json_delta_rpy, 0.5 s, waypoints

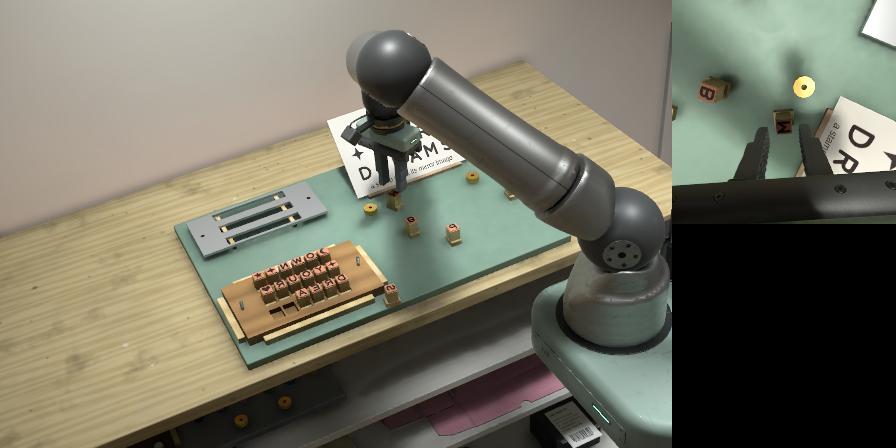R 161 -488 76, 0 0 -100, 42 -91 0, 30. Base. Camera 726 836 1107, -25 -75 -61, -91 40 -12

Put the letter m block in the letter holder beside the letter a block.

{"arm": {"position": {"x": 0.8, "y": 0.4, "z": -30.0}, "rotation": {"roll": -0.1, "pitch": 0.0, "yaw": 0.3}}, "base": {"forward": -0.1, "left": 0.0, "turn_left": 0.0}}
